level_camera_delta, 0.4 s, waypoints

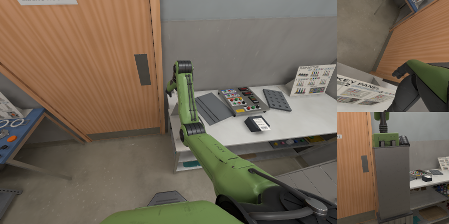R 63 461 541, 47 83 31, -88 39 28, 96, tips 15 -12 123, 24 103 125, 7 106 125, -10 40 66. Base. Camera 821, 0 76 65, 100 0 0

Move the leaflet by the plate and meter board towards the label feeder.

R542485528510540513500t500500500i500502500m500500500r500500500 B500500500
